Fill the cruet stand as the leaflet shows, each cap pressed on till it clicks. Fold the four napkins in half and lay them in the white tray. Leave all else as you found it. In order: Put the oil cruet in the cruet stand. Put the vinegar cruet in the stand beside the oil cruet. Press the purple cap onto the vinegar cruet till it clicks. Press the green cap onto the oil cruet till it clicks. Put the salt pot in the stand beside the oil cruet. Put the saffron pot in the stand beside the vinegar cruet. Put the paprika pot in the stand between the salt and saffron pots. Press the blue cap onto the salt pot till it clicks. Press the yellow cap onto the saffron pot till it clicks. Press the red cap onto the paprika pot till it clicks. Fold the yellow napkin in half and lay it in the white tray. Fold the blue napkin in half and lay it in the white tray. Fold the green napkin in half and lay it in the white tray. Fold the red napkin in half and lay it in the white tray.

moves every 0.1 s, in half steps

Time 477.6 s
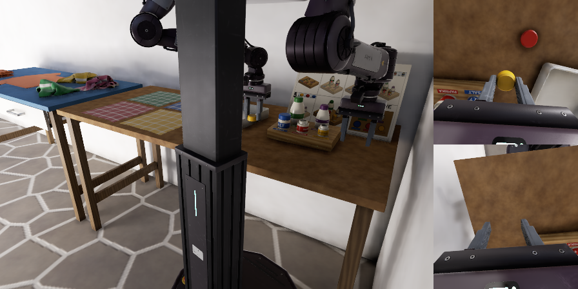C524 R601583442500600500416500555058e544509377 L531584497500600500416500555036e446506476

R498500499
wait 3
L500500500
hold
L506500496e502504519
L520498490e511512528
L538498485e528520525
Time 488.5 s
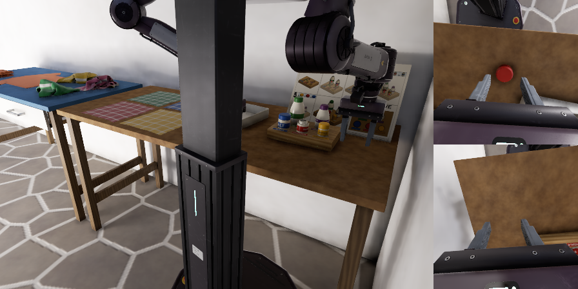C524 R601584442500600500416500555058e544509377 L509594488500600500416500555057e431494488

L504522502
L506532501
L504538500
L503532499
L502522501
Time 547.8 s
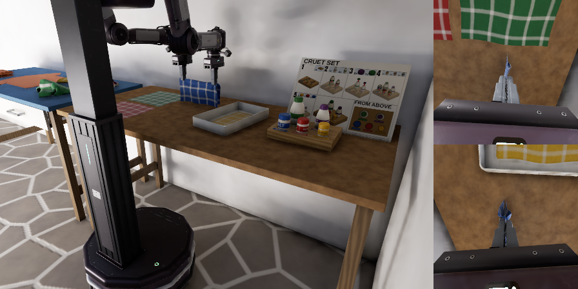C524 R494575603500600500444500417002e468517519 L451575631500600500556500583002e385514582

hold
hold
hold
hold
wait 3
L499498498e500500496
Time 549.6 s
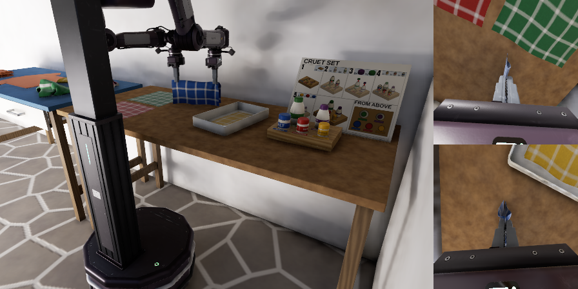C524 R494575608500600500482500402002e473514526 L444574618500600501518499598002e375519565

R494498516502466499500 L486498459498468501500
R491496515499466498500 L488498458500466500500
R489496516500468500500 L489500460500468500500
R487498517500468500500 L492500460500468500500
R486498516500468500500 L493500459500468500500
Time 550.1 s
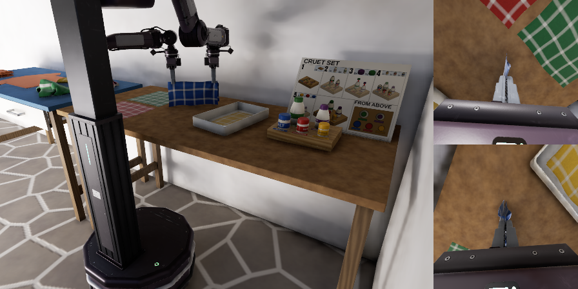C524 R492575613500600500514500401002e476511531 L441574607500600500486500599002e368520558

R484498515500468500500 L496498460500468500500
R482498516500468500500 L497498462500468500500
R484498512500474500500 L497500466500474500500
R488496507500482500500 L498498475500482500500
R495496503502490499500 L499498487
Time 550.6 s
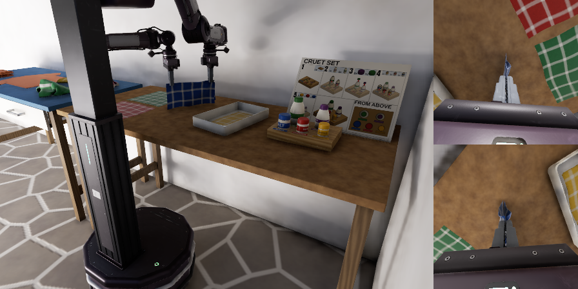C524 R488574618500600499539499408002e478508536 L441574597500600500461500592002e363520555

R499498498 L500500496500498500500
hold
hold
R499498498500500500500 L499498498
hold
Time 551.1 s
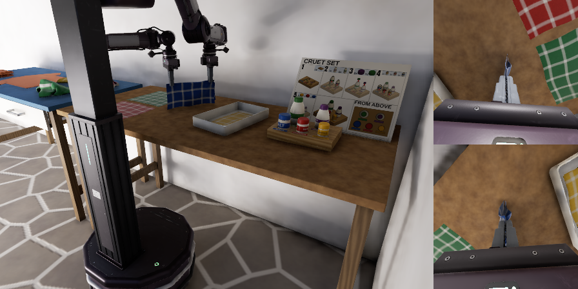C524 R488574618500600500540500408002e478508536 L441574597500600500460500592002e363520555

B499496502
B497489507
B494480513
B492472519
B490464524
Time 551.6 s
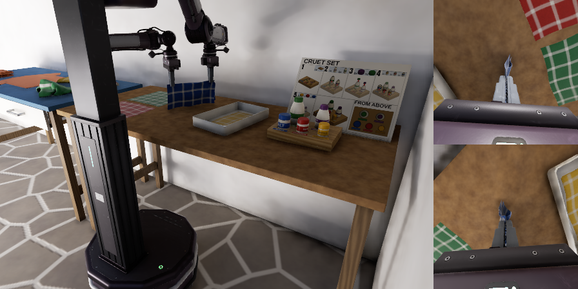C524 R489574615501600500544499410002e483508532 L443574593501600500457500590002e367520547

B489456529
B487450533
B486446536
B485442538
B485440540
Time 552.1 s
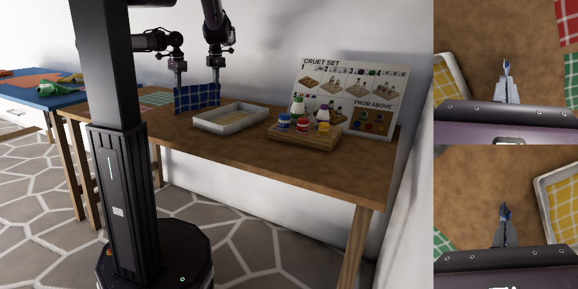C524 R496574604501600500555500416002e501508522 L454574576500600500445500584002e384520521

B484439540
B484439540
B485440539
B486443537
B487448535
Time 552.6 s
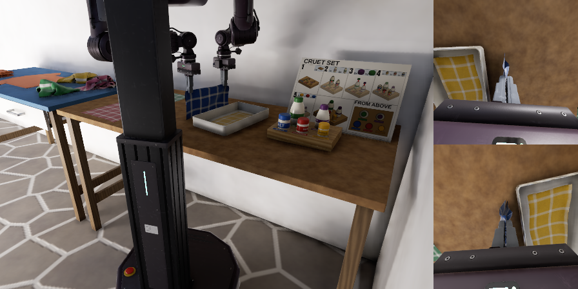C524 R506574594500600500566500425002e523508513 L467574560500600500434500575002e408520494

B488453532
B489460527
B491467522
B493475517
B495483511
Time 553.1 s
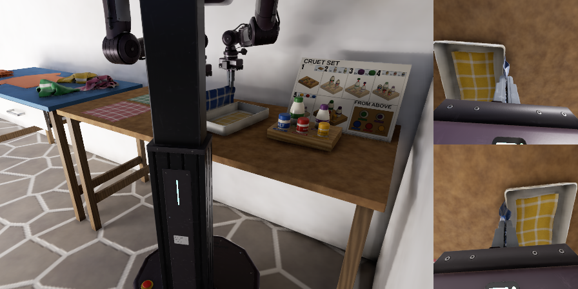C524 R514574587500600500574500433002e538508509 L480574549500600500426500567002e425520479

B498492505
hold
hold
hold
hold
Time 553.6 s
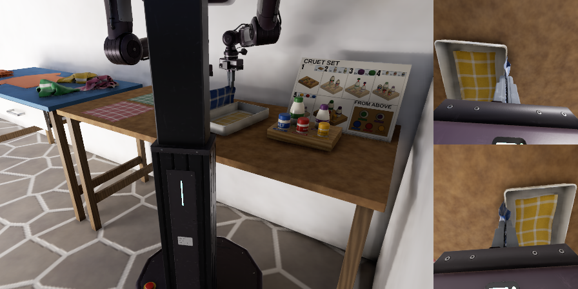C524 R514574587501600500575500434002e539508508 L480574549500600500426500567002e427520477

hold
hold
hold
hold
hold
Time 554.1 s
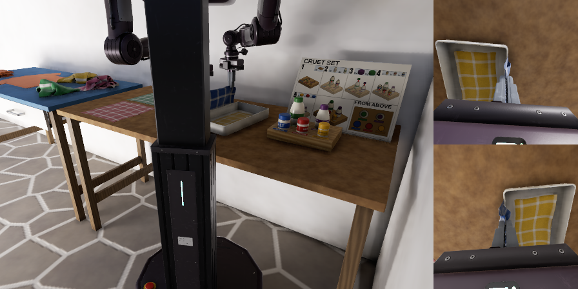C524 R514574587500600500575500433002e540508508 L480574548500600500426500567002e426520477

hold
hold
R509504489 L509504491
R518510481 L518512483
R527518474 L527518474
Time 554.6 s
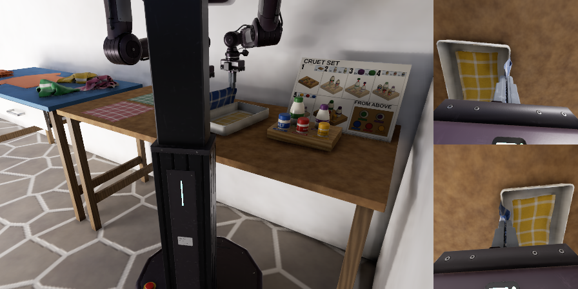C524 R516576585501600500575500433002e541509506 L482576547500600500426500567002e426520478

R532522469 L534522469
R538524467 L536526467
R538526469 L536526467
R532526471 L532526469
R529526474 L527528472
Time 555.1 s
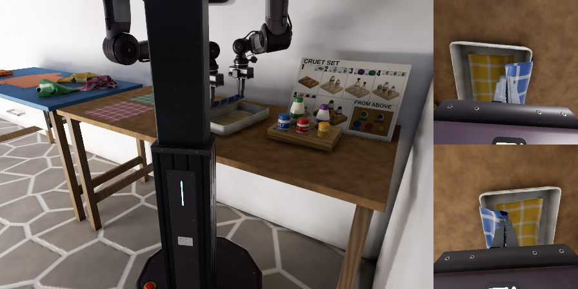C524 R526583577500600500575500433002e548513499 L492583539500600500426499567002e423520482

R525528474 L523530477500498500500
R523528477 L523528477
R523528477 L523526477
R521526479 L523526479
R519522479 L521522479
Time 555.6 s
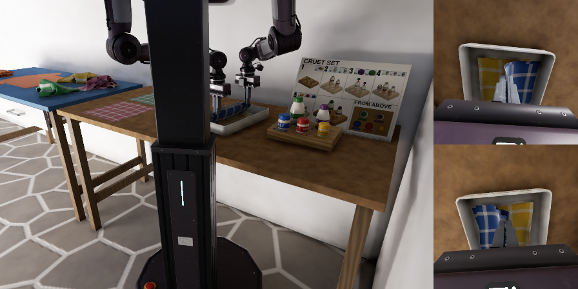C524 R533591571500600500575500434002e554514494 L499591533499600500425499566002e424520486

R519518479 L519518479
R518516481 L516518482
R518516483 L516518482
R516516484 L514516484
R514516484 L514516486
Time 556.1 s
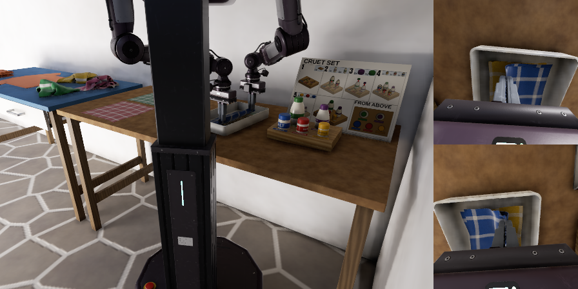C524 R538597566500600500575500434002e559514490 L504597528500600500425499566002e426520488

R512516486 L514516484
R512516486 L512516486
R511512488 L509512489
R507508491 L505508491
L503504494
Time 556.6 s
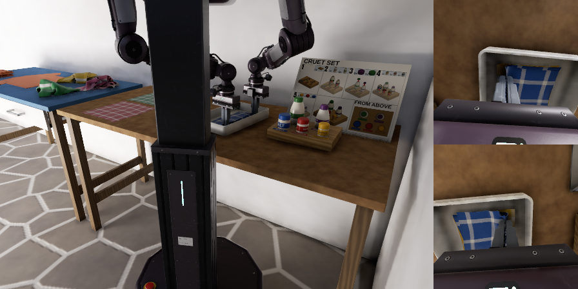C524 R541601563500600500575500433002e561514488 L507601525500600500425499566002e429520489

hold
hold
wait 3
L496498499
hold
hold
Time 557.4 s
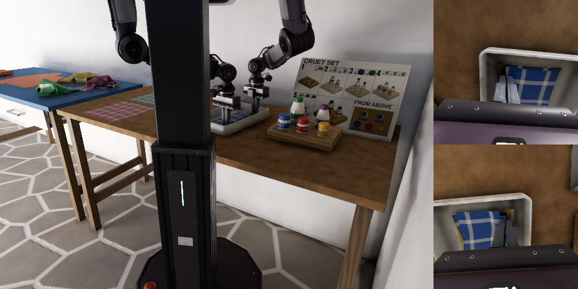C524 R541601563500600500575500434002e562514487 L507601525500600500425499566002e429520489

hold
R498498500500500500528 L498500498500500500528
hold
L498498498
R498498498
hold
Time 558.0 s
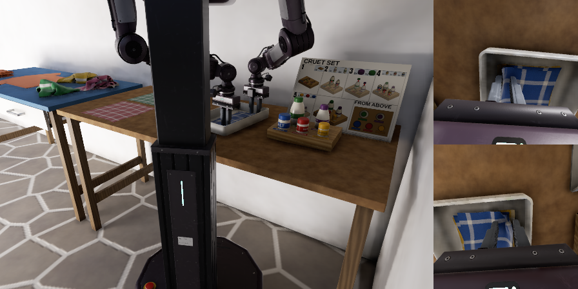C524 R541601564500600500575500433030e561514488 L507601525500600500425499566022e429520489

hold
hold
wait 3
R500490498 L498492498
R500484498 L500484498
R500476498 L499476496
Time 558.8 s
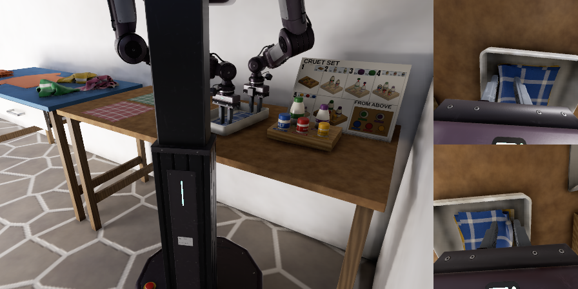C524 R542599563500600500575500434030e561514487 L507599525500600500425499566030e428520489

R498470498 L497470496
R494462501e482506498 L494464501
R489458506 L489460508
R480454513 L480454515
R474450520 L476452517498500498500
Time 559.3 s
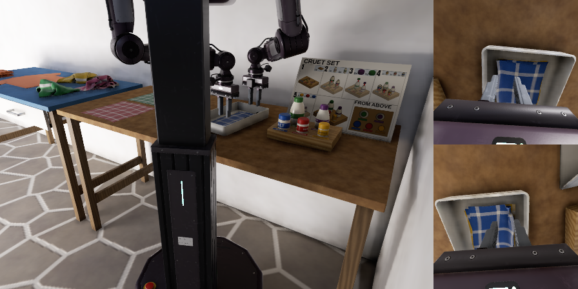C524 R539589565500600500575500434030e557515487 L505589527500600500425500566030e426520485

R478458517 L478460517
R483470512e468502514 L483472510
R490484503 L493484505
hold
R500498498
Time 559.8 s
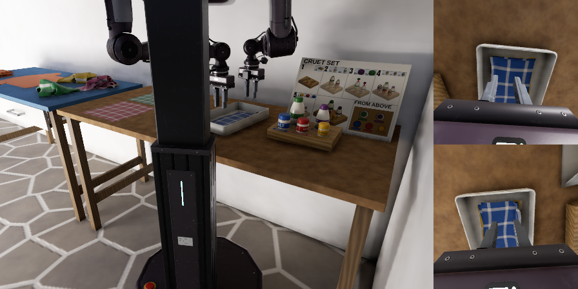C524 R536582568500600500575500434030e550516490 L502582530501600499425501566030e426520482

hold
hold
hold
B500502499
B502506497
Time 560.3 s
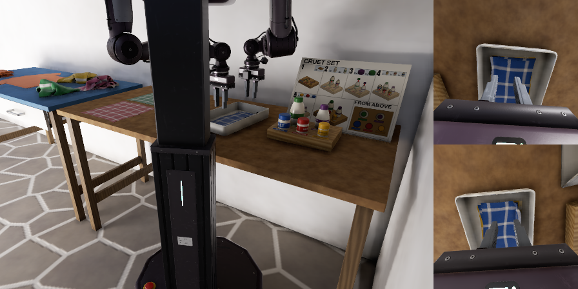C524 R536582568500600500575500433030e549516490 L502582530500600499425501566030e426520482

B503513495
B505520492
B507526489
B509532487
B510538484
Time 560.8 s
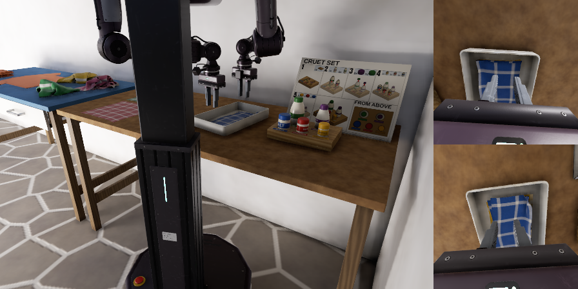C524 R527582571500600500572500430030e539516493 L491582534500600499428501569030e415520489

B511543482
B513548480
B514553478
B515557476
B516559475
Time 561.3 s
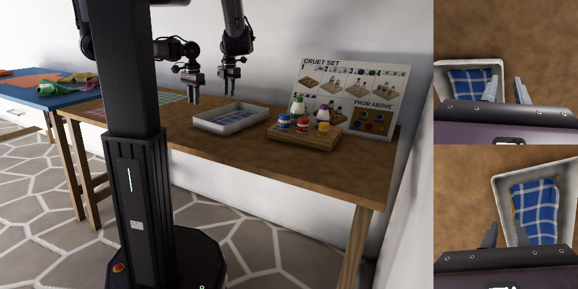C524 R509582579500600500566500425030e515516499 L470582545500600499434501575030e391520506

B517562474
B518564473
B518566472
B518566472
B518567472
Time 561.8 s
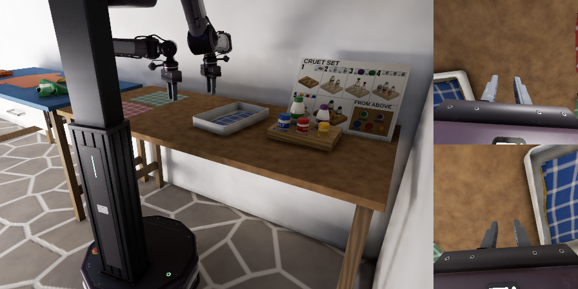C524 R487582591500600500557500418030e486516511 L445582562500600499443501582030e363520531

B518566473
B518565473
B518562474
B517560475
B515557476
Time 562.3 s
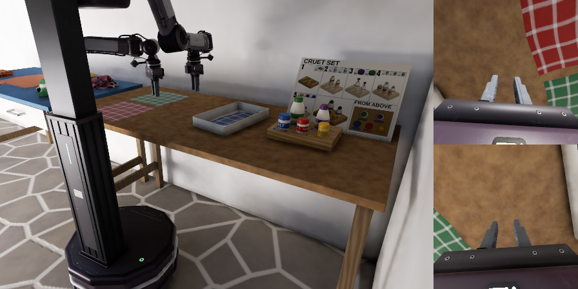C524 R468582605500600500549500413030e458516526 L423582580500600499451501587030e338520558

B514553477
B513548479
B512543482
B510538484
B508533486
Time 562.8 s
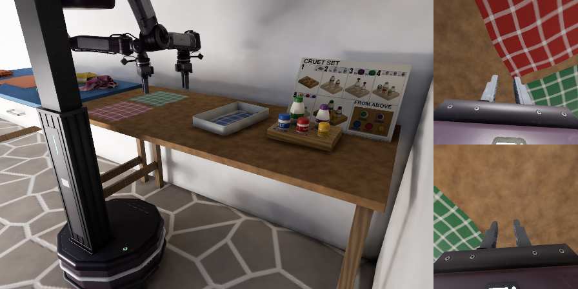C524 R455582616500600500542500409030e438516538 L408582594500600499458501591030e321520580

B507527489
B505521492
B503514494
B502507497
hold
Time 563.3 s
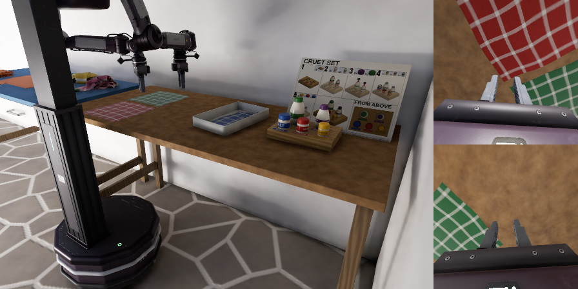C524 R450582620500600500540500408030e430516543 L403582600500600499460501592030e315520588

hold
hold
hold
hold
hold
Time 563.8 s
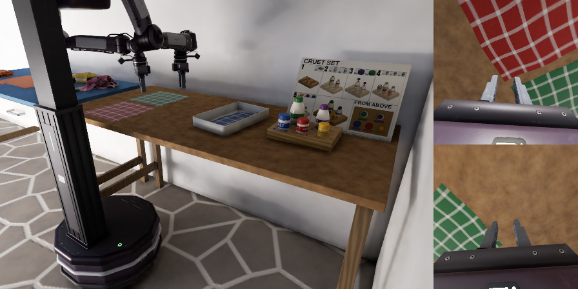C524 R451582620500600500540500408030e431516543 L404582599500600499460501592030e315520588

hold
hold
hold
R497500502500508500516 L492502514500508500516
R494504509500516500500 L485504536500516500500
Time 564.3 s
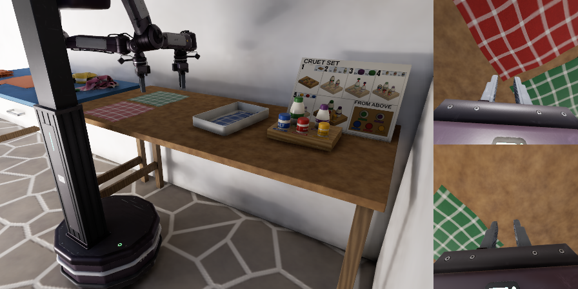C524 R451582620500600500536500407030e430516543 L403583602500600499464501593030e315520588

R492508517500522500500 L479508556502524499500
R490510521500530500500 L476510570502530499500
R487510520500532500500 L476510577500532500500
R487510520502532499500 L476512577500532500500
R484510520502532499500 L478512578500532500500
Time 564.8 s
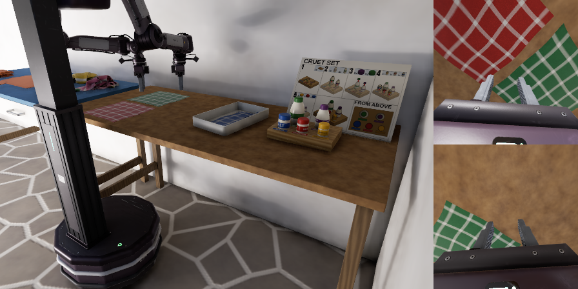C524 R448586626500600500508500400046e430515546 L397586622500600499492501600046e315520590

R481510519500532500500 L480510577501532502500
R480512520500532500500 L483510577502532499500
R480512520502532499500 L484512579502532499500
R477510520502532499500 L486510578500532500500
R477510520500532500500 L487510577500532500500
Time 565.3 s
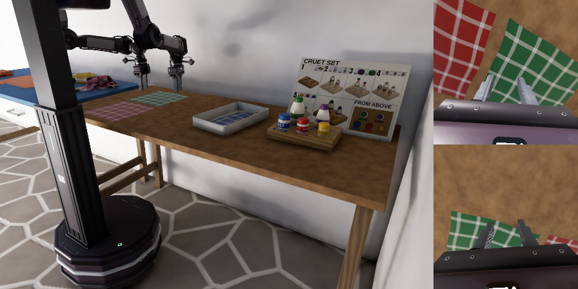C524 R442589632500600500476500403046e428515548 L393589644500600499524501597046e319519600

R475510521500532500500 L489510576500532500500
R473510522500532500500 L492510576502532499500
R469510522500532500500 L495510577502532499500
R468510520502532499500 L494510573501532502500
R475508516502526499500 L496508557500526500500
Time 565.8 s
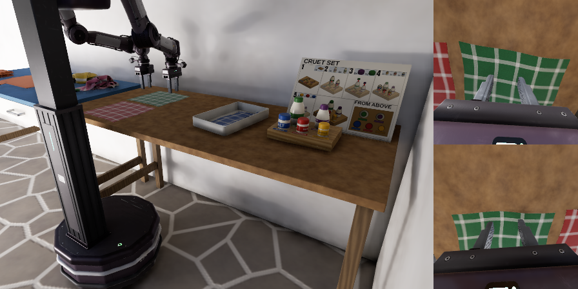C524 R435593639500600500448500415046e425514553 L391593665500600500552501585046e324514617

R483504511500518500500 L499504539502518499500
R490500504 L497500518
L498498504500502500500
hold
hold
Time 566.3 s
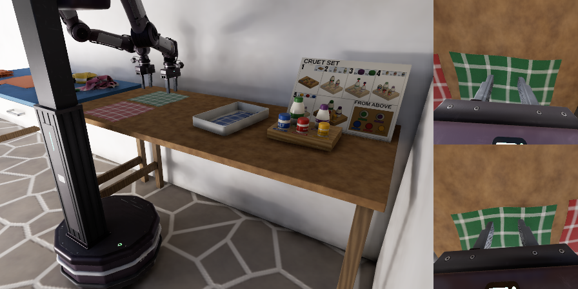C524 R433593640500600500443500418046e424514555 L391594669500600500557500582046e326511622

R501500497
L501498497
R501500497 L502498496
R502500496 L503498493
hold
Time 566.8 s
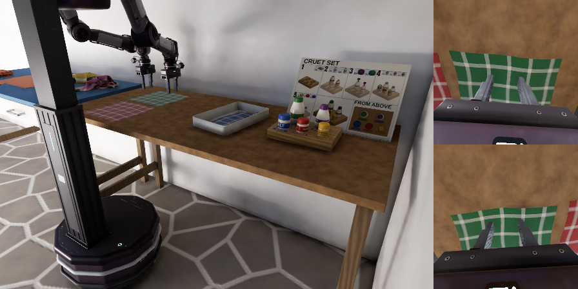C524 R434594640500600500443500418046e424514555 L392594669500600500557500582046e326511622

hold
hold
R497510499500502500500 L498508501
R495522503 L498520504
R494534506 L496534505
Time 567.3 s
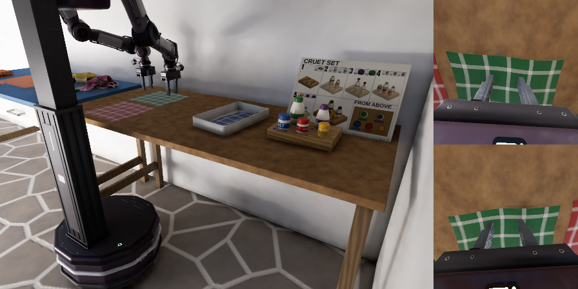C524 R433597640500600499443499418046e424513556 L392597670500600500557500582046e326511623

R495540508503500501500 L494542506
R498532504 L493532504
R498518501 L497518499502500499500
R498512497 L499512498
R500510496 L498512497
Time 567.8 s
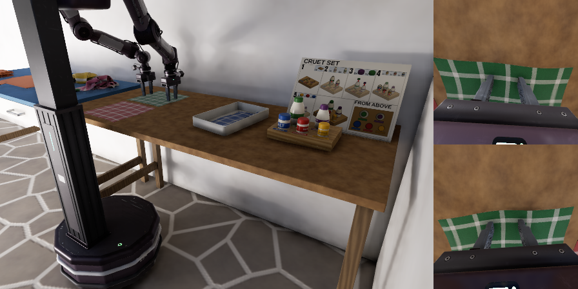C524 R432605641500600500443500418046e425511560 L391605671500600500557500582046e328509625

R501508497 L501508497
R499506498 L501506497
hold
hold
R499502498500500500497 L499500498500500500497
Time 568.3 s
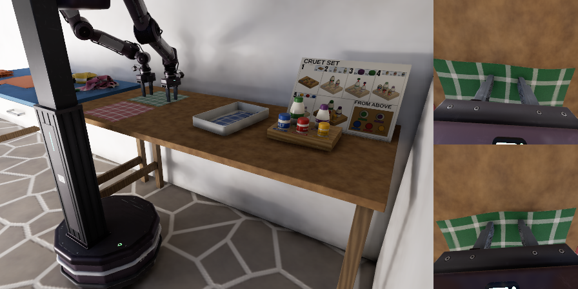C524 R433606641500600500443500418046e425510561 L391606671500600500557500582046e329509625

L499500498500500500508
hold
R501502497500500500497
L499500498500500500497
R500502496500500500497
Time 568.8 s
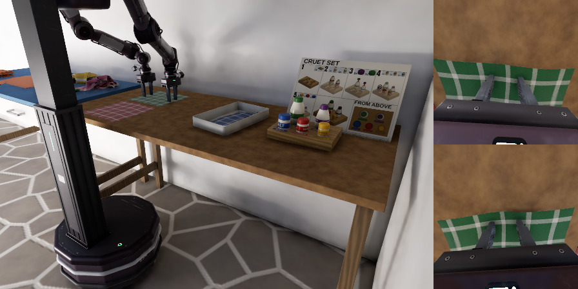C524 R433606642500600500443500418038e425510562 L391606671500600500557500582044e329509625

hold
R500502496500500500497 L498500497500500500508
L498500497500500500497
R500502496500500500497
hold
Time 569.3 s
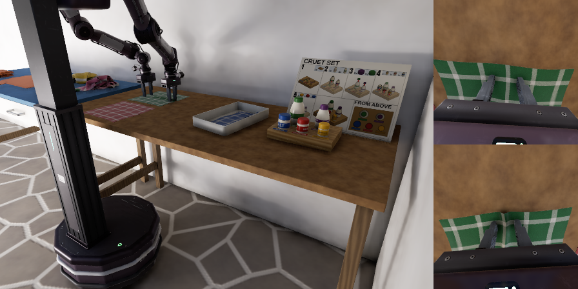C524 R433606642500600500443500418032e425510562 L391606671500600500557500582042e329509625

R500502496500500500497
hold
R500502496500500500497 L499500498500500500497
hold
R500502496501500502497 L499500498500500500497
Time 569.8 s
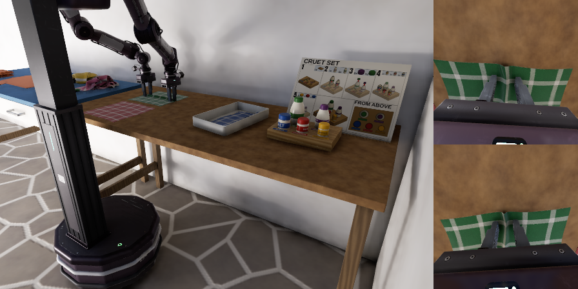C524 R433606642500600500443500418024e425510562 L391606671500600500557500582032e329509625

hold
R500502496500500500497 L499500498500500500497
hold
R500502496500500500497 L500500496500500500497
hold
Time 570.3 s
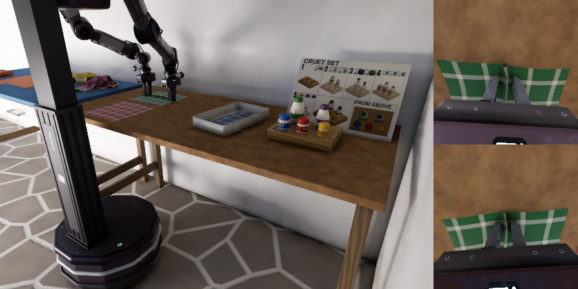C524 R433606642500600500443500418019e425510562 L391606671500600500557500582026e329509625

R500502496500500500497 L499500498500500500497
hold
R500502496500502500497 L499500498500498500497
hold
R500502496500500500497 L498500497500500500497
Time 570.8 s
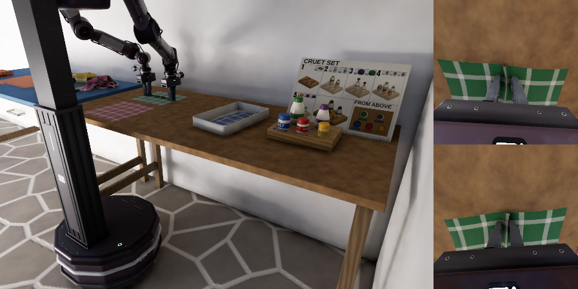C524 R433606642500600500443500418011e425510562 L391606671500600500557500582018e329509625

hold
R500502496500500500497 L498500497500500500497
hold
R498502494500500500497 L499500498500500500497
hold
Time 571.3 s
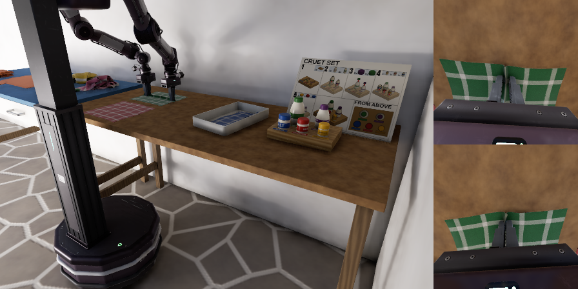C524 R433606642500600500443501418002e425510562 L391606671500600500557500582012e329509625

L501500497500500500497
hold
L498500497500500500497
hold
L499500498500500500497
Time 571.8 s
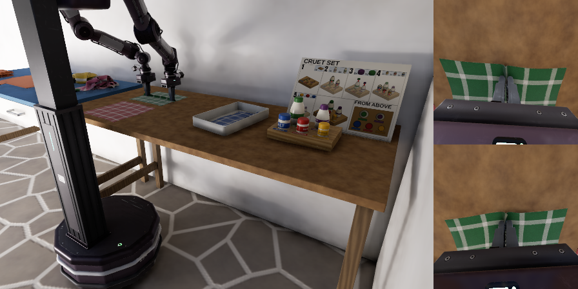C524 R433606642500600500443501418002e425510561 L391606671500600500557500582002e329509625

hold
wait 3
R500494496498500501497 L498494497500500500504
R500486496 L498486497
R498470497 L501470497
R500458496500500500504 L501456497
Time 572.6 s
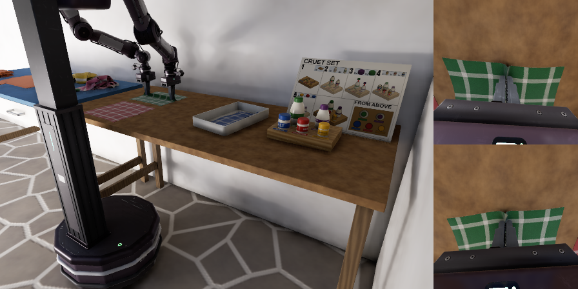C524 R432603642500600500443500418002e425511560 L391603671500600500557500582002e327510625

R501446494 L501444497
R500440496 L498438497
R499436498500500500500 L499436498
R499436498 L499438498
R501438497 L502436499
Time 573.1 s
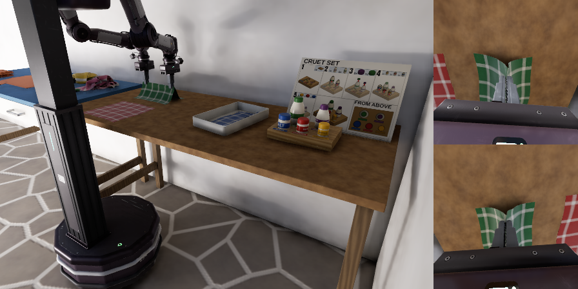C524 R432586641500600500443500418002e422514554 L391586671501600500557500582002e326512621

R501440497 L501440497
R501452497 L498452497
R501464497 L498464497e525502484
R501480497 L499480498501500502500e517502489
hold
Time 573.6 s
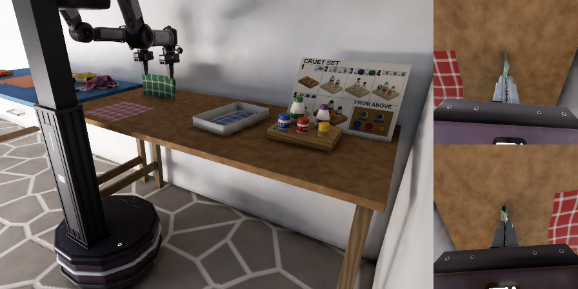C524 R433575641500600500443500418002e419515554 L391575671500600500557500582002e332513616

hold
hold
hold
hold
hold
